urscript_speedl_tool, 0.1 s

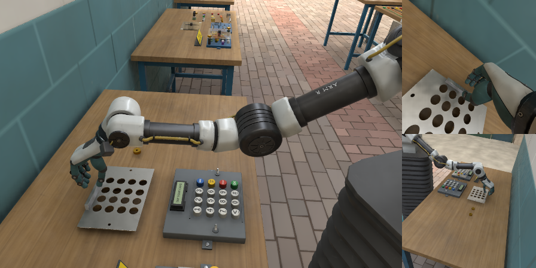R -277 551 549, 0 100 -5, -100 0 -2, 23, tips 15 28 125, 21 66 125, 4 66 126, -12 66 122, -28 69 109. Base. Camera 608, 1 58 82, 100 -2 0

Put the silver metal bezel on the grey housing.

speedl(in_tool([-0.002, -0.007, -0.004, 0.00, 0.00, 0.00]), a=5)
rq_move(193)
set_thumb([0.000, 0.000, 0.000])
set_index([0.000, 0.000, 0.000])
set_middle([0.000, 0.000, 0.000])
set_ring([0.000, 0.000, 0.000])
set_little([0.000, 0.000, 0.000])
set_base([0.000, 0.000, 0.00])
